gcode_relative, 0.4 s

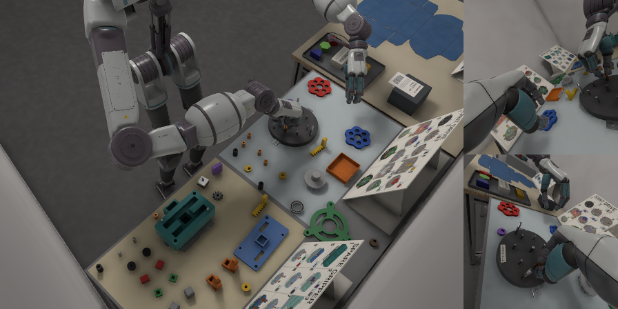R 489 149 907, 1 5 -100, 49 87 5, 1, tips 21 43 153, 24 72 155, 9 56 79. L 570 389 969, 35 -32 -88, -66 58 -48, 30, tips 21 -33 153, 30 -83 155, 6 -83 155. Base. Camera 1111 -699 2249, -41 38 -83, 65 76 3

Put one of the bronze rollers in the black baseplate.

T1 G91 G1 X-0.5 Y0.1 Z-7.2 A0.0 B0.0 C0.0 S0.0
T1 M100 (thumb) -1.3 -8.6 2.1
T1 M100 (index) -0.9 7.5 1.8
T2 G91 G1 X0.0 Y0.0 Z0.0 A0.0 B0.0 C0.0 S29.9
